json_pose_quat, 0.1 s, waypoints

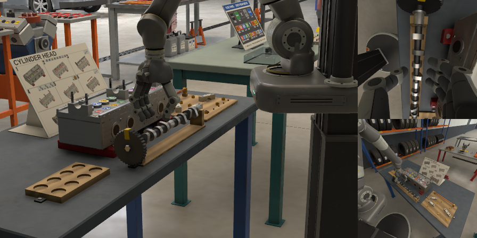R 458 -42 127, 0 0 -100, 90 -43 0, 46, tips 0 -35 175, 30 34 178, 0 34 178, -30 34 178. Base. Camera 327 1646 614, 3 -96 -29, -100 -3 -1
{"arm": {"position": [0.458, -0.042, 0.127], "rotation": [0.001, -0.846, -0.533, 0.000], "gripper": 0.046, "thumb": [0.000, -0.035, 0.175], "index": [0.030, 0.034, 0.178], "middle": [0.000, 0.034, 0.178], "ring": [-0.030, 0.034, 0.178]}, "base": [0.000, 0.000, 0.000]}

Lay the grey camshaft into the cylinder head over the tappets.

{"arm": {"rotation": [-0.001, -0.843, -0.537, -0.001], "gripper": 0.050, "thumb": [0.000, -0.037, 0.176], "index": [0.030, 0.036, 0.178], "middle": [0.000, 0.036, 0.178], "ring": [-0.030, 0.036, 0.178]}, "base": [0.000, 0.000, -0.001]}
